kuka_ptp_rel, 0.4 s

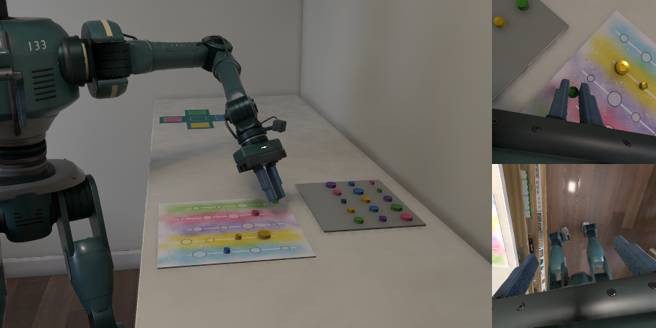R joints 113 28 -85 112 -65 96 -94, 347 -61 281, 0 0 -100, 0 -100 0, 110. L joints 95 108 -116 121 -126 42 39, 369 500 54, 57 12 -81, 20 -98 -1, 16. Torso joints 418. Base. Camera 1334 -53 510, -85 42 -33, 45 90 0

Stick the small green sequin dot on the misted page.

R: PTP_REL {A1 0.08, A2 -0.01, A3 0.05, A4 -0.06, A5 0.09, A6 0.07, A7 -0.02}
L: PTP_REL {A1 -5.66, A2 8.11, A3 2.49, A4 6.18, A5 12.64, A6 -6.22, A7 -26.00}
L: GRIP(10.0)
